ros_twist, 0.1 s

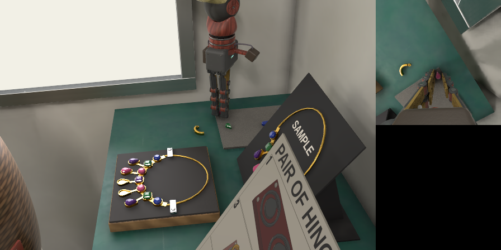R 462 556 26, -1 0 -100, 19 98 0, 21. Camera 660 -314 567, -27 79 -55, 96 29 -6

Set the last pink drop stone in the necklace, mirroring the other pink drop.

twist: {linear: {x: 0.000, y: 0.000, z: 0.000}, angular: {x: 0.00, y: 0.00, z: 0.00}}
gripper: {position: 0.010}
